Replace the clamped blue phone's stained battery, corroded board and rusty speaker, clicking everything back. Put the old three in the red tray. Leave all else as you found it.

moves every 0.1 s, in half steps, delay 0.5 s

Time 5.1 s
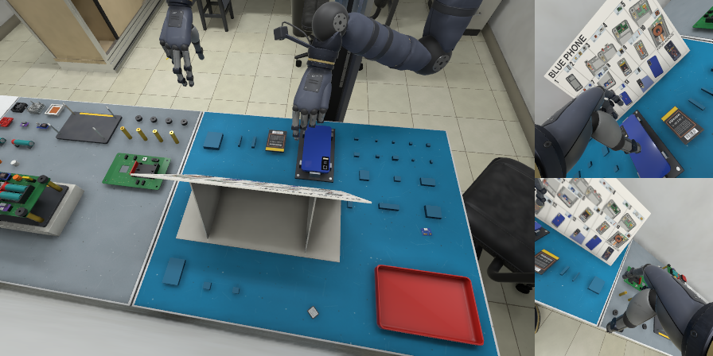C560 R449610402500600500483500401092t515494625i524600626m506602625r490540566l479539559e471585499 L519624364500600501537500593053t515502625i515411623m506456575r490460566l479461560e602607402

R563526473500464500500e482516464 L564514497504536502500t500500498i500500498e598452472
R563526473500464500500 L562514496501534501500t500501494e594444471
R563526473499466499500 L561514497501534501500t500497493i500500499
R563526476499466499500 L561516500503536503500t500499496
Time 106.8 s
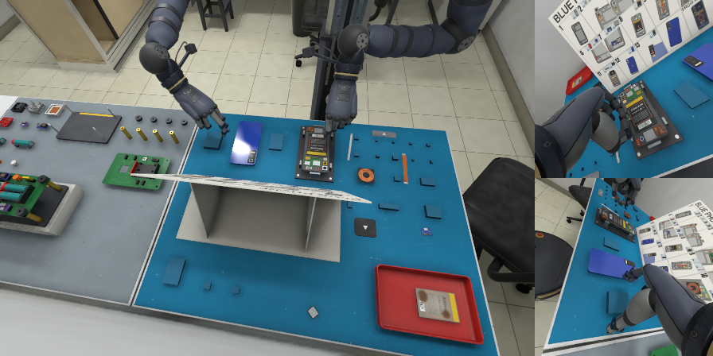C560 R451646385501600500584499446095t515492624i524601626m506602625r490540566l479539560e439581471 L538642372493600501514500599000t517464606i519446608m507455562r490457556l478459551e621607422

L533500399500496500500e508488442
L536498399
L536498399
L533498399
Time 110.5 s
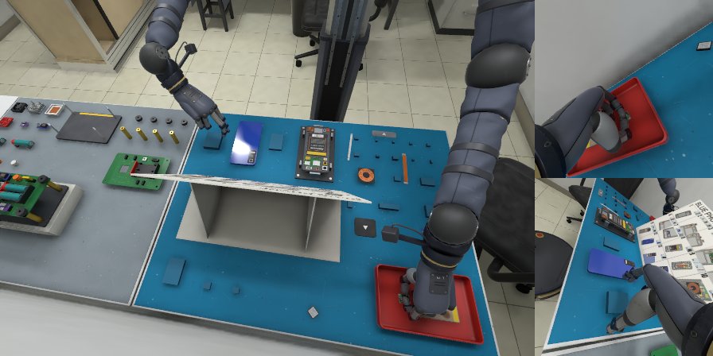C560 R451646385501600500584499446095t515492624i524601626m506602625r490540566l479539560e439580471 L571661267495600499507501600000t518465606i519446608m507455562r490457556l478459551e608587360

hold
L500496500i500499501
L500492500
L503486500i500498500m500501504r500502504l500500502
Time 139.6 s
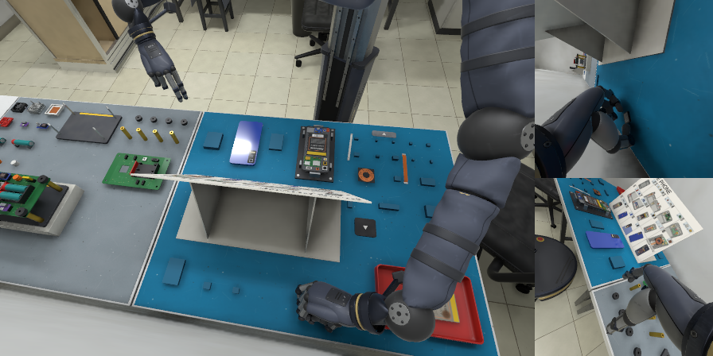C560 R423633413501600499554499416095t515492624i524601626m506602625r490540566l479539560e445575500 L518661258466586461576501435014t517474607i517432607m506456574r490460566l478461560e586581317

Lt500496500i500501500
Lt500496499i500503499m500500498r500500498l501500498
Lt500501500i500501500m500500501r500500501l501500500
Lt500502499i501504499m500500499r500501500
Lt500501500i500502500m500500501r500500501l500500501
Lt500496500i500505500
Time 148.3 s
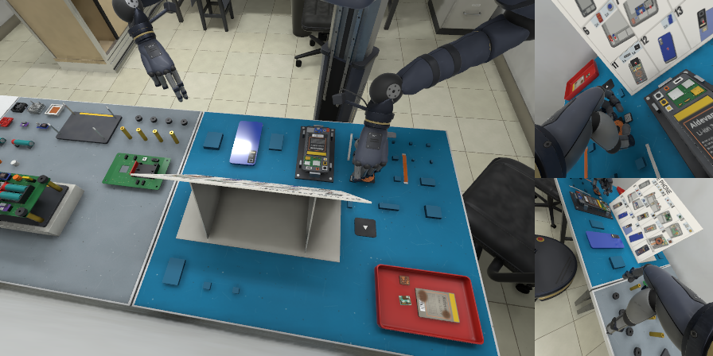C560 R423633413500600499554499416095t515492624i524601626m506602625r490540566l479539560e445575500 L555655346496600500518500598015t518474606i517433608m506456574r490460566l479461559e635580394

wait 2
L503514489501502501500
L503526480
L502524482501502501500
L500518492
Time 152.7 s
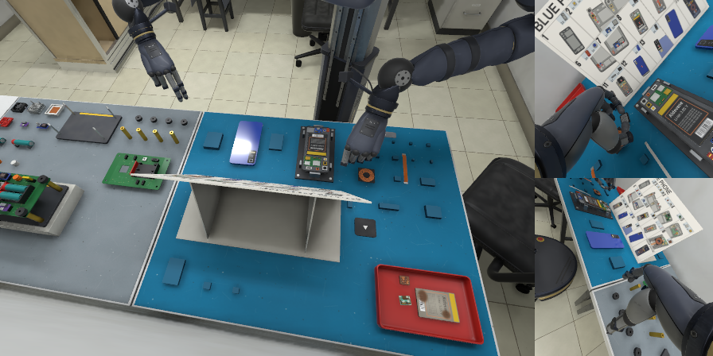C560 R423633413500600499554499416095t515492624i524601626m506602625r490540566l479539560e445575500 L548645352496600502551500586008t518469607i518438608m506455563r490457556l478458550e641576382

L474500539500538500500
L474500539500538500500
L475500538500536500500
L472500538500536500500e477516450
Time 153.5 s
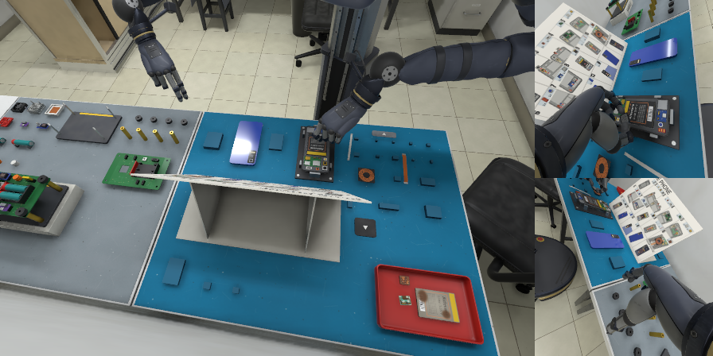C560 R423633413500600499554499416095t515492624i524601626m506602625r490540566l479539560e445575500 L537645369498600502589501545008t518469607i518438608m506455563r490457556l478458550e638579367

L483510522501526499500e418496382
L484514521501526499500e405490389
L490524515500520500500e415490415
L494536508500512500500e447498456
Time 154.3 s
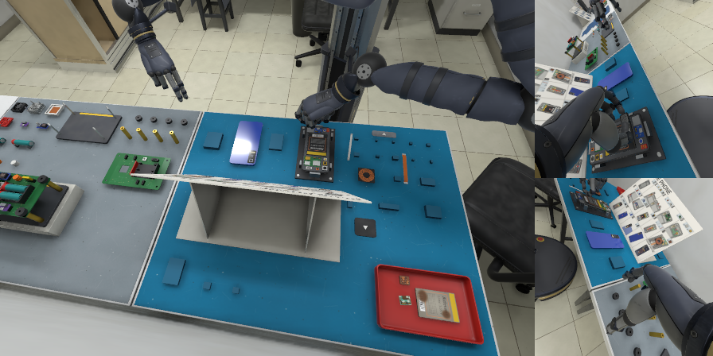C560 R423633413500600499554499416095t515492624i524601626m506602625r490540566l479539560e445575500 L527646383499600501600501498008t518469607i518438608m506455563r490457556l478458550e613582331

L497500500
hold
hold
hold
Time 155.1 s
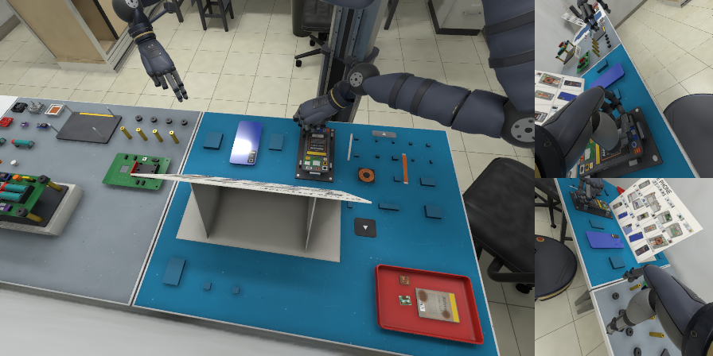C560 R423633413501600499554499416095t515492624i524601626m506602625r490540566l479539560e445575500 L527652385499600502600501493008t518469607i518438608m506455563r490457556l478458550e606583326

L500504500
L500502500
hold
hold
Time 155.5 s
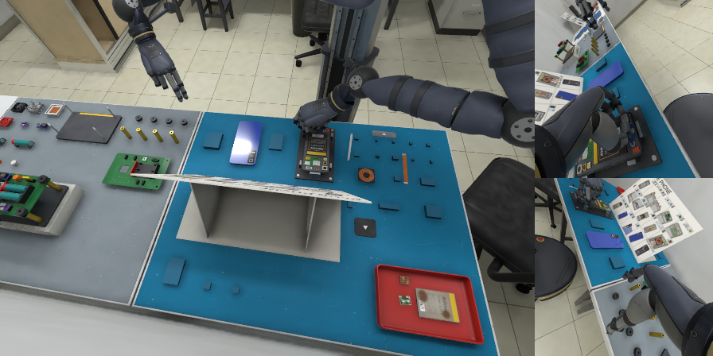C560 R423633413500600499554499416095t515492624i524601626m506602625r490540566l479539560e445575500 L527655384499600501600501493008t518469607i518438608m506455563r490457556l478458550e606583326

Lt500497498i500504498
Lt500499499i500502499
Lt500501500i500499500
Lt500503500i500498500
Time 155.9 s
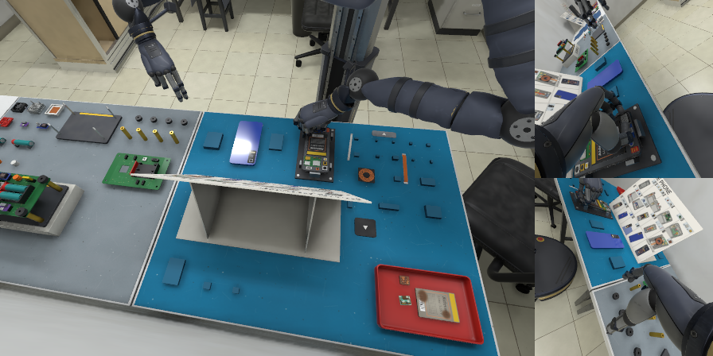C560 R423633413500600499554499416095t515492624i524601626m506602625r490540566l479539560e445575500 L527655384499600502600501493008t518470607i518438608m506455563r490457556l478458550e606583327

Lt500504501i500496500
Lt500503500
Lt500503500
hold
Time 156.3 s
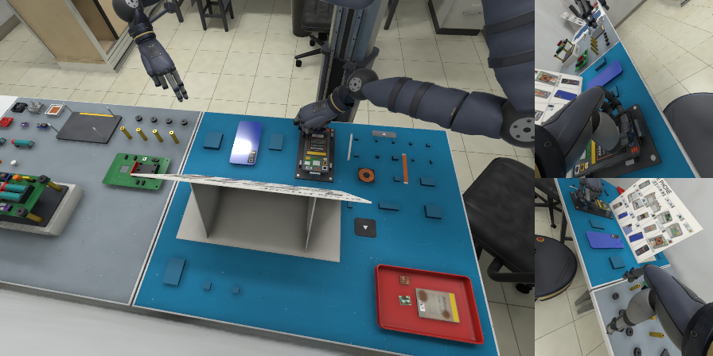C560 R423633413500600499554499416095t515492624i524601626m506602625r490540566l479539560e445575500 L527655384499600502600501493008t518470607i518438608m506455563r490457556l478458550e606583327

hold
L500498500t500502501
L500494500t499502501
L500494500t500501501i500499500m500500501
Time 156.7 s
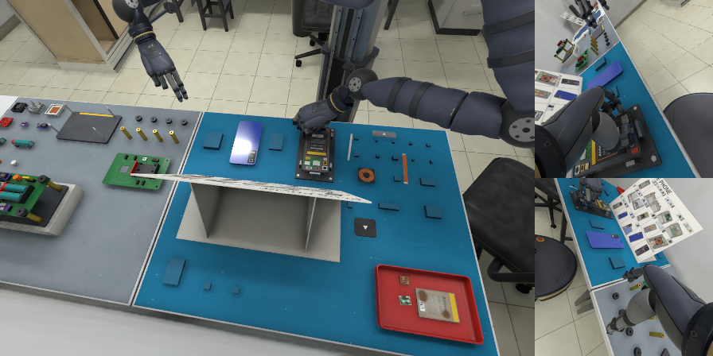C560 R423633413501600499554499416095t515492624i524601626m506602625r490540566l479539560e445575500 L527655384499600502600501493012t518472607i518435608m506455563r490457556l478458550e606583327

L500494500t500498500m500501505r500501502l500501501
Lm500502507r500502506l501502505
Li500500499m500502508r500502504l501503505
Lm500500506r500502507l501502506
Li499501500m500499504
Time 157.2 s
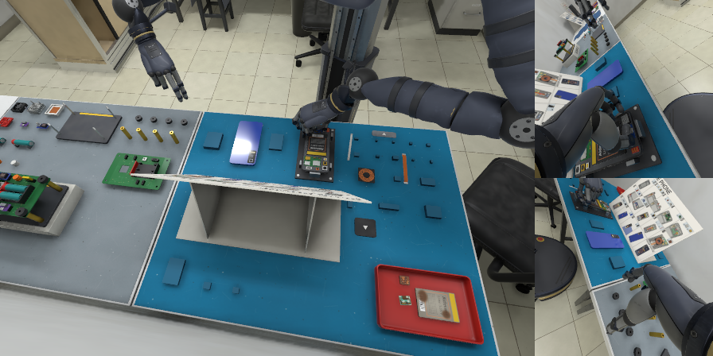C560 R423633413500600499554499416095t515492624i524601626m506602625r490540566l479539560e445575500 L527655384499600502600501493015t518474607i518434608m506455563r490457556l478458550e606583326

L500500500501502499500t500496499i500504500m500499503r500501505l500500504
L500500500506508500500i500505500e471484467
L499498501510512499500t500496500i501505500e429466432
L500500497509512497500i501505500e424462432
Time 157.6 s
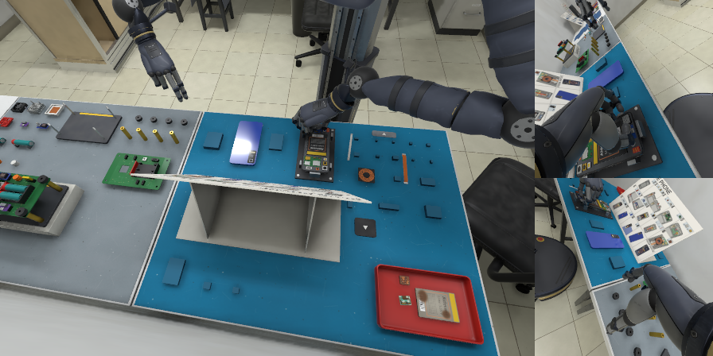C560 R423633413500600499554499416095t515492624i524601626m506602625r490540566l479539560e445575500 L527654384499600502600501493013t518473607i518433608m506457569r490459560l479460554e606583326

L503502494t500498500i501505500
L501504499t500498500i500503500
L501506501t500497500
L501510501t500497500
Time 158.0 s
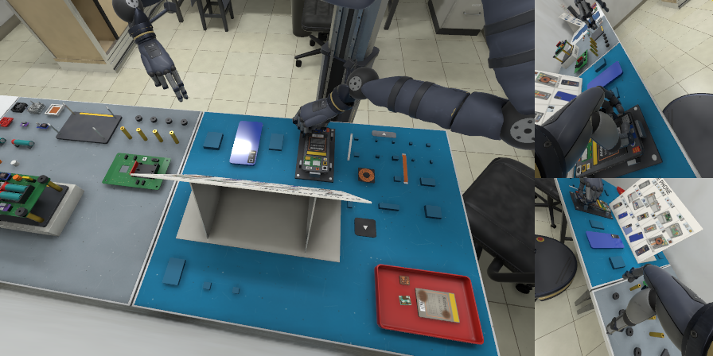C560 R423633413500600499554499416095t515492624i524601626m506602625r490540566l479539560e445575500 L527654384499600503600501490009t518470606i518436608m506456574r490460566l479461559e604581323

L501514499t500497498i501505498m500500499r500500499l500500499
L501520499t501492495i502510495m500500497r500500497l501500498
L501524499t502487493i503515492l501500497
L504522499i502512494m500500497r500500497
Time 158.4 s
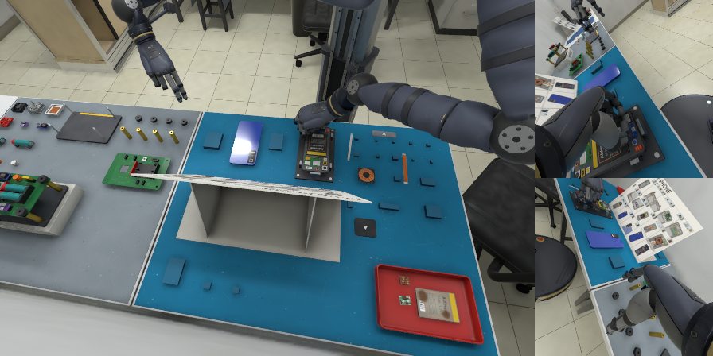C560 R423633413501600500554499416095t515492624i524601626m506602625r490540566l479539560e445575500 L527654384501600507599500485003t518467606i519442608m506456574r490460566l479461560e594577315

Lt501493498i501506499m500500497r500500497l501500497
L507512499t501495499i501504500m500500497r500500497
L507502499t500497500i499502501m500500497r500500497l501499498
L504498499t500499501i498499502m500500497r500500497l500500498
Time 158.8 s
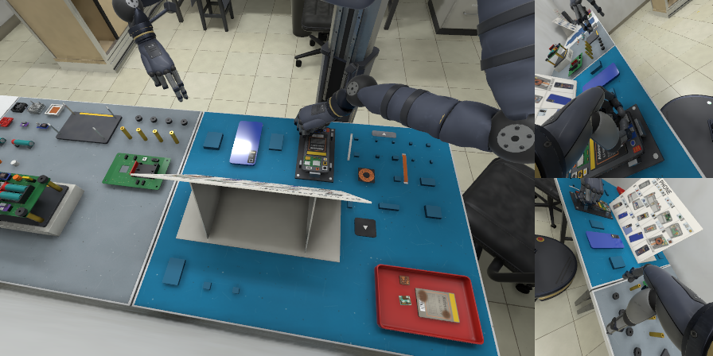C560 R423633413500600499554499416095t515492624i524601626m506602625r490540566l479539560e445575500 L526656384500600507599501485000t518463604i519445605m507456573r490460565l479461559e594577315

Lt500500501i498498502m500500497l500500498
L501500499t500501501i499497502m500500497r500499498l500500498
L501500499t500504503i499494504m500499505r500500505l500500504
Li499493504m500501508
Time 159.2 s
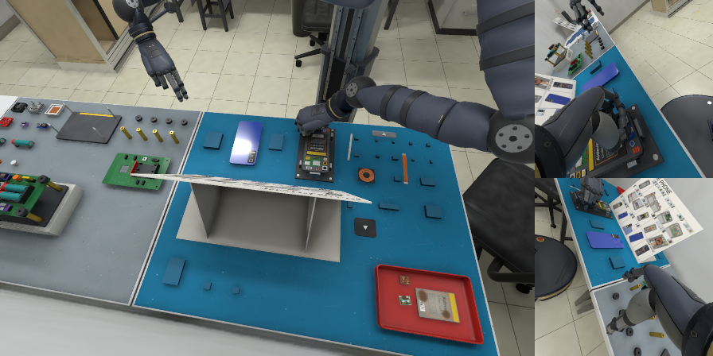C560 R423633413500600499554499416095t515492624i524601626m506602625r490540566l479539560e445575500 L526657384500600507599501485000t518460602i521449603m507456569r490460561l479461555e594577316

Li499493504m500500507
Li499493503m500500502r500500502l500500502
L500500500m499500502r500500502l500500502
Li498495503
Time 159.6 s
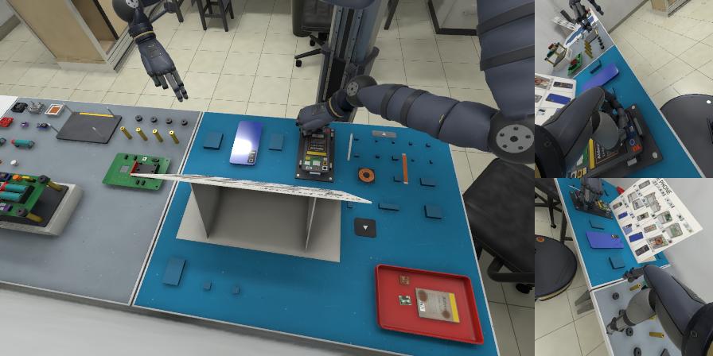C560 R423633413500600499554499416095t515492624i524601626m506602625r490540566l479539560e445575500 L527656384501600507599500485000t518460604i519448605m507456566r490460559l479461553e594577315

hold
Lr499499501l500500501
hold
Lt500503500i499495501
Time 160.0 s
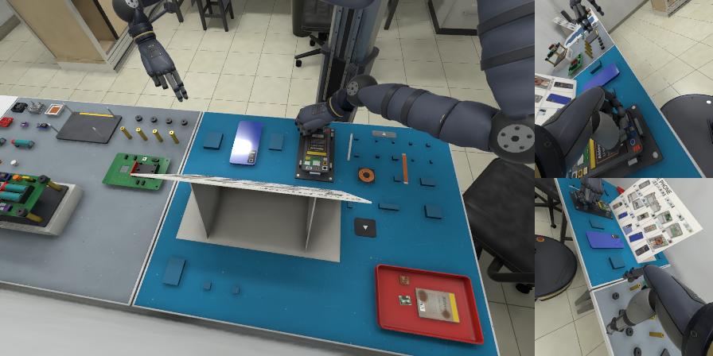C560 R423633413500600499554499416095t515492624i524601626m506602625r490540566l479539560e445575500 L527656384501600507599500485000t518462606i519443607m507457573r491460564l479461557e594577315

L500486500t500505500i499492501
L499462499e488482481
L499450499i500498499e470470468
L500454500i500503499e455466465
L501470501e465476475
L500488500e485490490
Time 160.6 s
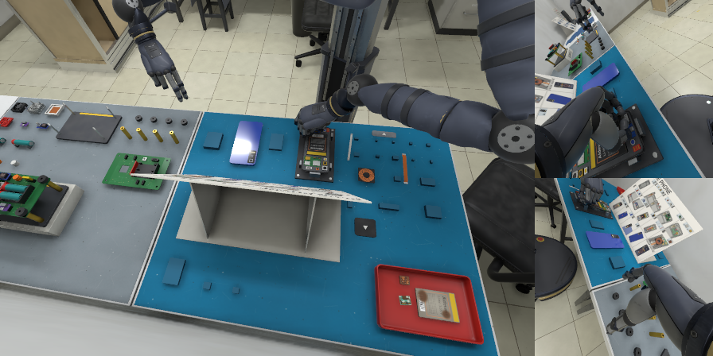C560 R423633413500600499554499416095t515492624i524601626m506602625r490540566l479539560e445575500 L527655384501600507599500485001t518464606i518441608m506457574r490460566l478461560e594577315

Le494498497
hold
L501500501
B498500505
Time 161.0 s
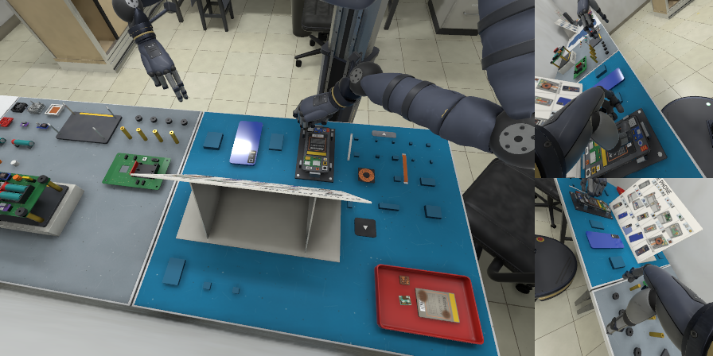C560 R423633413500600499554499416095t515492624i524601626m506602625r490540566l479539560e445575500 L527646384501600507599500485008t518469606i517435608m506457574r490460566l478461560e589571310

B493500518
B487500535
B482499550
R506496500 B478499561
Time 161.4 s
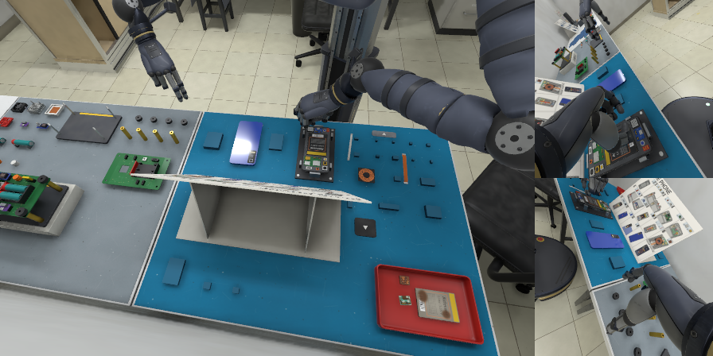C560 R423633413500600499554499416095t515492624i524601626m506602625r490540566l479539560e445575500 L527645384501600507599500485007t518469606i518436608m506457574r490460566l478461560e586570308

R503498497 B475498568
B474498571
L500500500 B474498570
B475498564
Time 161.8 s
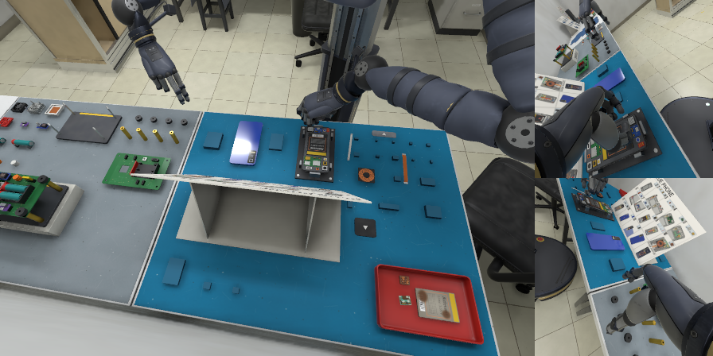C560 R425634411501600500556499417095t515492624i524601626m506602625r490540566l479539560e444575497 L529645385501600507599500488007t518469606i518436608m506457574r490460566l478461560e594570313

B479499556
B484499543
B489499529
R497502500 B495500512
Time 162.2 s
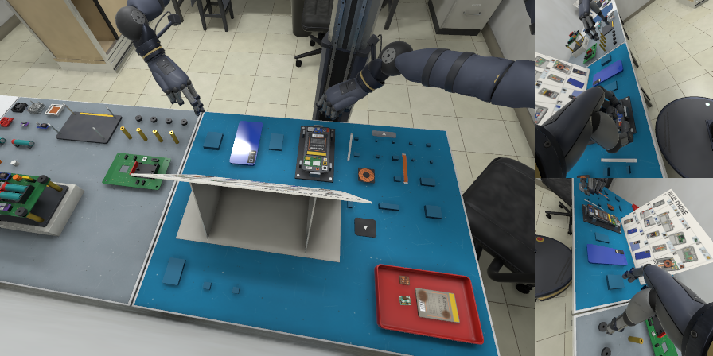C560 R438633395501600500573499431095t515492624i524601626m506602625r490540566l479539560e438575485 L546645392499600507600500509007t518469606i518436608m506457574r490460566l478461560e621570333

hold
R497502500
hold
hold
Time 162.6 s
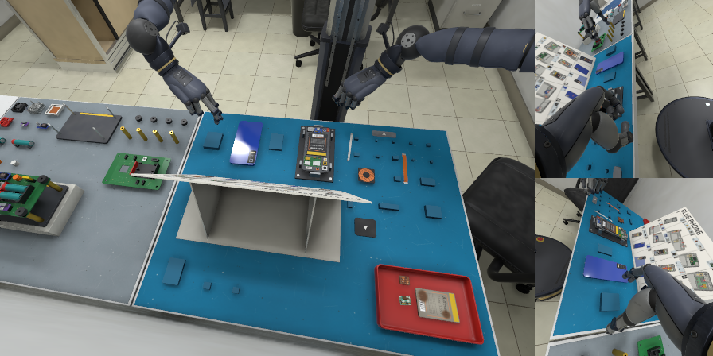C560 R450633386500600500583499444095t515492624i524601626m506602625r490540566l479539560e435575473 L557645401498600507597500526007t518469606i518436608m506457574r490460566l478461560e642570355

R501498501
hold
hold
hold
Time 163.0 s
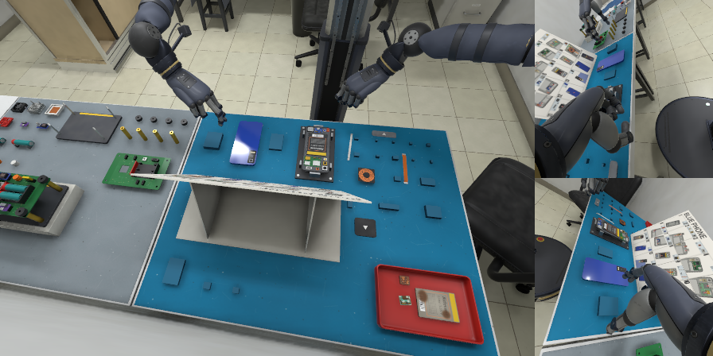C560 R452633384501600500584499446095t515492624i524601626m506602625r490540566l479539560e435575472 L558645402498600507596500528007t518469606i518436608m506457574r490460566l478461560e644570359

L496498498500500503500
L486496494500498508500
L473494484500498514500e507504507
L459488475500498523500e511504512
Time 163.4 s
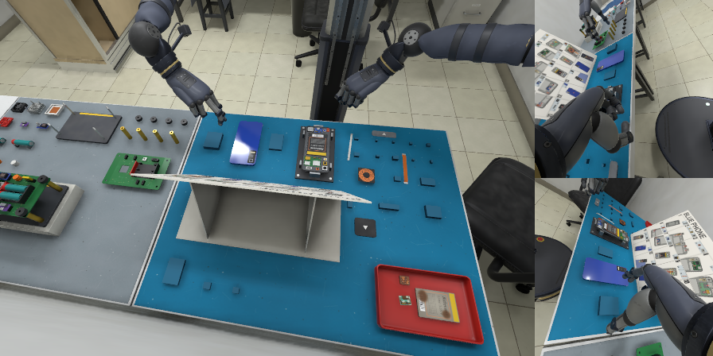C560 R452633385501600500584499446095t515492624i524601626m506602625r490540566l479539560e435575473 L558645402498600507596500528007t518469606i518436608m506457574r490460566l478461560e644570358

L448482466498498530500e515508519
L446478458496500534500e519510523
L449474449495502535500e523508527
L454472444494506537500e526508530
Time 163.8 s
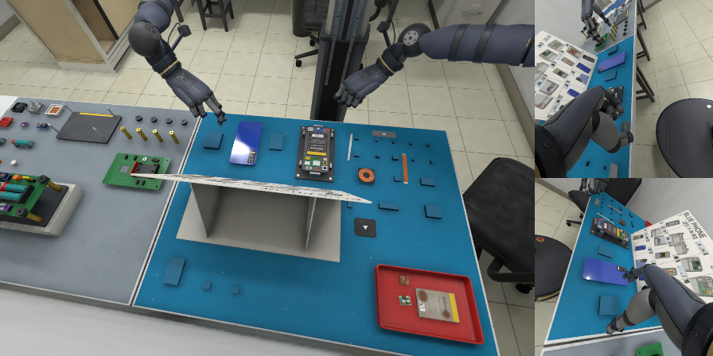C560 R451633385501600500584499446095t515492624i524601626m506602625r490540566l479539560e435575473 L556644401495600507596503529007t518469606i518436608m506457574r490460566l478461560e644570359

L467476440491512534500e529508533
L484484440490516527500e532506536
L505492439488518520500e532504539
L527506441487520510500
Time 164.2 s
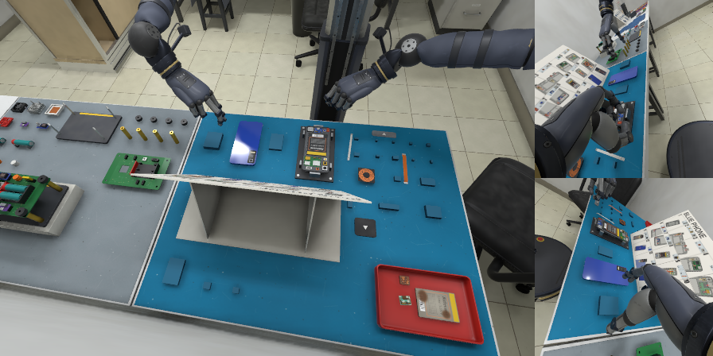C560 R451633385501600500584499446095t515492624i524601626m506602625r490540566l479539560e435575473 L545641394475597506593522529007t518469606i518436608m506457574r490460566l478461560e647572362

L548522443487522498500
L566534445489522488500e529496536
L585542447492520477500e528494535
L599548450495518469500e526492530
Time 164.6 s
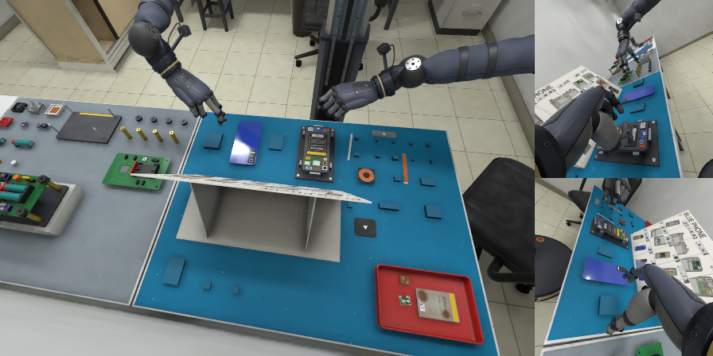C560 R451633385501600500584499446095t515492624i524601626m506602625r490540566l479539560e435575473 L537636383455589504587544521007t518469606i518436608m506457574r490460566l478461560e653573368

L610548453498514466500e524490525
L613544456499510465500e521488522
L613538461501508463500e518488519
L603530468504504466500e514490514
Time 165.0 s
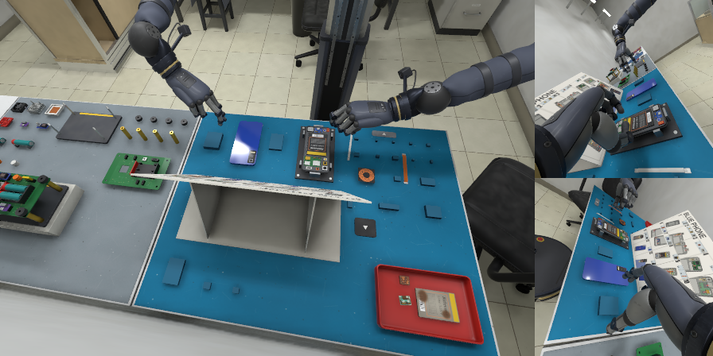C560 R451633385501600500584499446095t515492624i524601626m506602625r490540566l479539560e435575473 L546639369453588503588547501007t518469606i518436608m506457574r490460566l478461560e660573376

L585520476503502472500e513490510
L564512483502502479500e508492506
L540508490500500486500e504496504
L517502495
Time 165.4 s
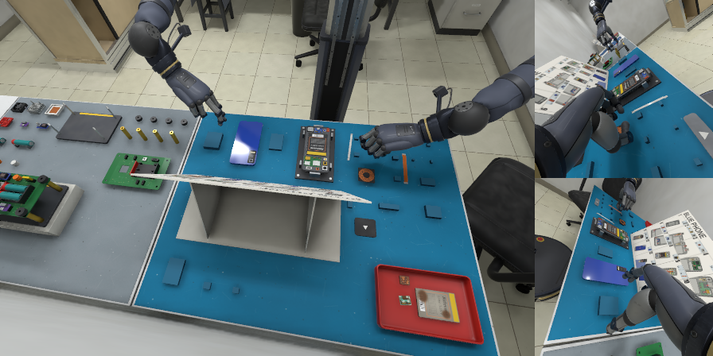C560 R451633385501600500584499446095t515492624i524601626m506602625r490540566l479539560e435575473 L570650358477597505597524490007t518469606i518436608m506457574r490460566l478461560e665571382

L504500499500500497500
hold
hold
hold
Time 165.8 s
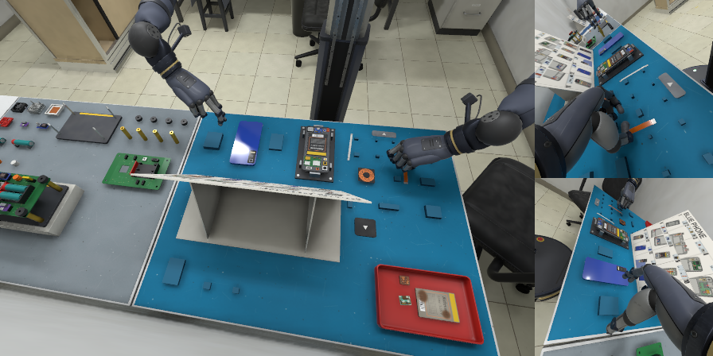C560 R452633385501600500584499446095t515492624i524601626m506602625r490540566l479539560e435575473 L590655352498600507599503488007t518469606i518436608m506457574r490460566l478461560e668568385

L500518500
L500536500
L500536500
L499524499
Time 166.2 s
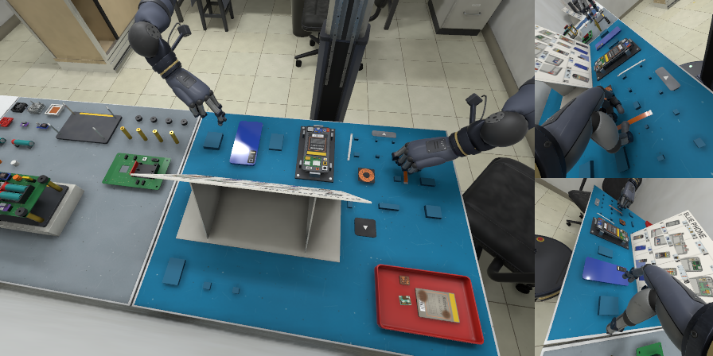C560 R451633385501600500584499446095t515492624i524601626m506602625r490540566l479539560e435575472 L593655351501600507599500488007t518469606i518436608m506457574r490460566l478461560e668568385

L500512500
hold
hold
Lt500496500i501505500
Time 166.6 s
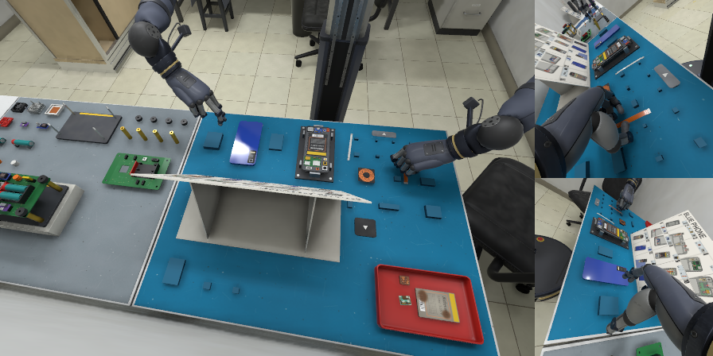C560 R451633385501600500584499446095t515492624i524601626m506602625r490540566l479539560e435575472 L593659351501600507599500488007t518469606i518436608m506457574r490460566l478461560e667570385

hold
Li501505500
Lt500498500i500505500
Lt500498500i500505500
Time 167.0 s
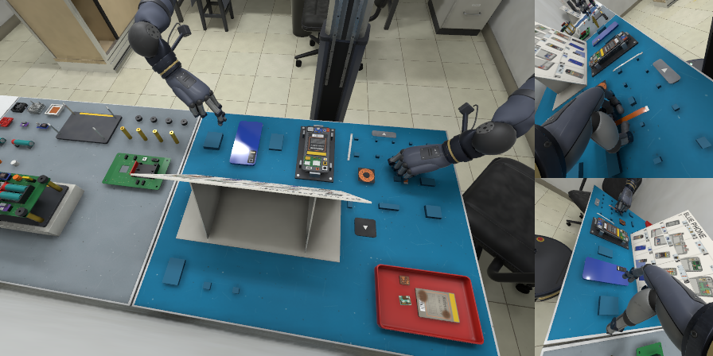C560 R451633385501600500584499446095t515492624i524601626m506602625r490540566l479539560e435575473 L592662351501600507599500488007t518469606i518437608m506457574r490460566l478461560e665572385

Li500505500
Lt500498500i500503500
Lt500500499i500502499m500499499r500500499
Lt500499498i500503498m500500497r500500497l501500497
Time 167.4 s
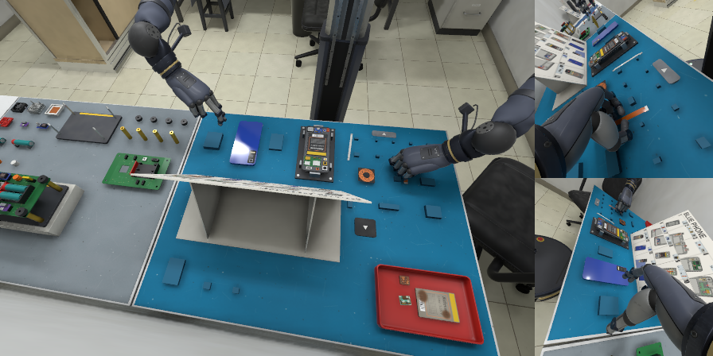C560 R451633385501600500584499446095t515492624i524601626m506602625r490540566l479539560e435575473 L592662351501600507599500488001t518465607i519441608m506457574r490460566l478461560e665572385

hold
L500498500t500497499i500504499m500500497r500500497
L500494500m500500497r500500497l500500498
L499486499m500500497l500500498
L499478499i501503499m500500497r500499497l500499498
L500476500l500499498
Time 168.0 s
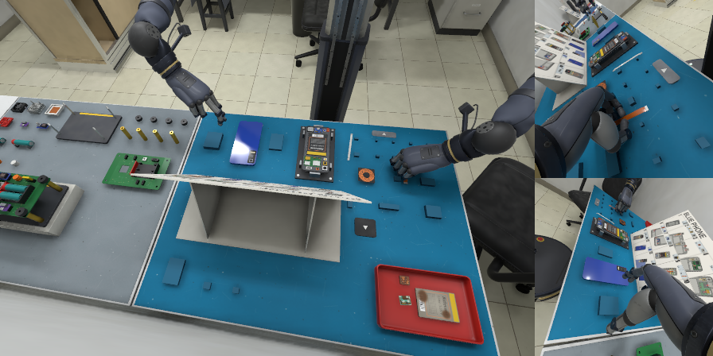C560 R451633385501600500584499446095t515492624i524601626m506602625r490540566l479539560e435575473 L592662351501600507599500488000t518464607i519444608m506457573r490460566l478461560e665572385

L500478500t501497499m500499498
L500484500
hold
hold
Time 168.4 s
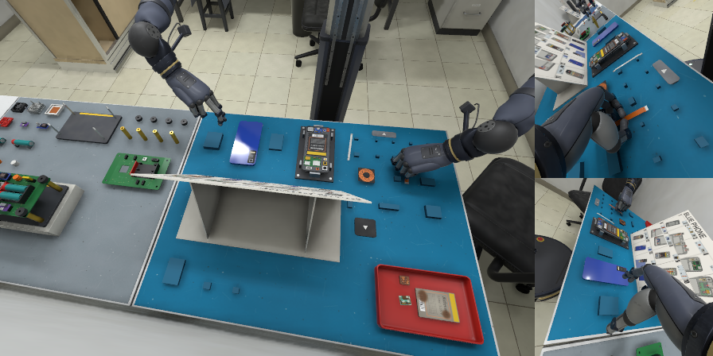C560 R452633385501600500584499446095t515492624i524601626m506602625r490540566l479539560e435575472 L593661351501600507599500488000t517464606i519446608m506457569r490460562l479461556e666571385

hold
L500474500
L494448503
L470440509500498500500
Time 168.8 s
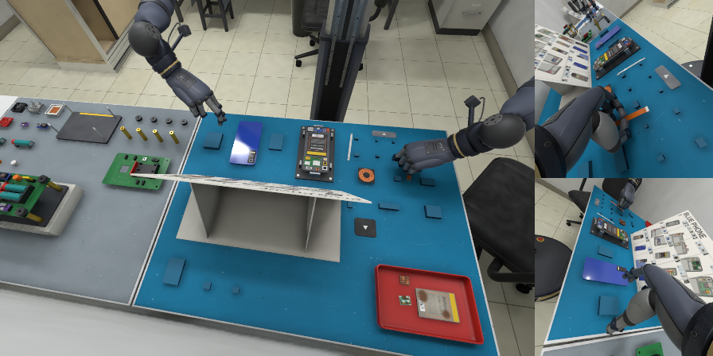C560 R451633385501600500584499446095t515492624i524601626m506602625r490540566l479539560e435575472 L592656351501600507599500488000t518464606i519446608m506456566r490459560l478460554e668569385

L439448517501496501500
L415468524500496503500
L402490528500496503500
L395498529500496503500
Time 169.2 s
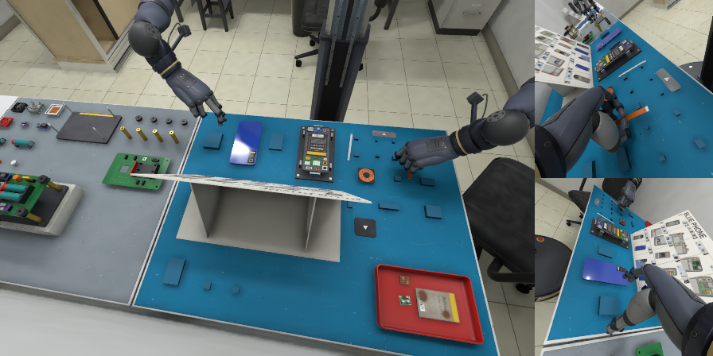C560 R451633385501600500584499446095t515492624i524601626m506602625r490540566l479539560e435575472 L592652351501600507599500488000t518464606i519446608m506456566r490459560l478460554e669568385

L396500530500496503500
L396500530500494503500
L398500529500494503500
L396498530500496503500
